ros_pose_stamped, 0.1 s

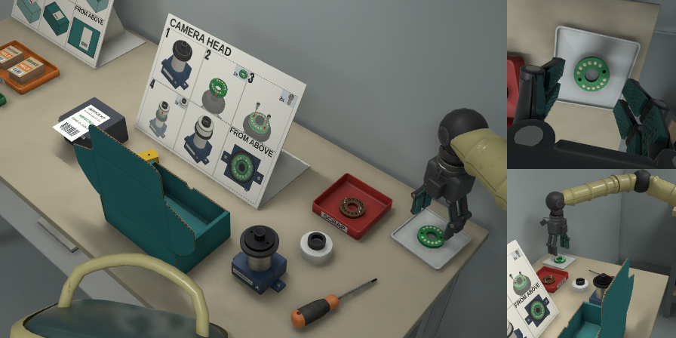R 876 -60 852, 0 -1 -100, -34 -94 1, 74. Camera -58 -207 1832, 60 39 -70, 54 -84 1
pose: {position: {x: 0.8762, y: -0.0601, z: 0.8520}, orientation: {x: 0.985, y: -0.173, z: 0.001, w: 0.003}}
gripper: {position: 0.0741}

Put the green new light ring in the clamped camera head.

pose: {position: {x: 0.8756, y: -0.0612, z: 0.8427}, orientation: {x: 0.985, y: -0.173, z: 0.001, w: 0.003}}
